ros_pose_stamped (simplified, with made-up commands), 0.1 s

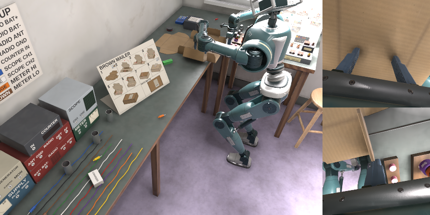R 300 -272 24, 1 0 -100, 0 -100 0, 0. L 467 -108 18, 0 -1 -100, -100 -1 0, 72. Base. Camera -77 1563 1083, 34 -64 -69, -89 -46 0
right_pose: {position: {x: 0.2998, y: -0.2723, z: 0.0238}, orientation: {x: -1.000, y: -0.001, z: -0.005, w: 0.001}}
right_gripper: {position: 0.0000}
left_pose: {position: {x: 0.4670, y: -0.1078, z: 0.0178}, orientation: {x: 0.709, y: -0.705, z: 0.003, w: 0.001}}
left_gripper: {position: 0.0723}
base: {forward: 0.0000, left: 0.0000, turn_left: 0.000}

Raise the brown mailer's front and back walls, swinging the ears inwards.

right_pose: {position: {x: 0.3042, y: -0.2722, z: 0.0238}, orientation: {x: -1.000, y: -0.001, z: -0.006, w: 0.001}}
left_pose: {position: {x: 0.4670, y: -0.1078, z: 0.0008}, orientation: {x: 0.709, y: -0.705, z: 0.003, w: 0.001}}
left_gripper: {position: 0.0722}
base: {forward: 0.0001, left: 0.0000, turn_left: 0.000}
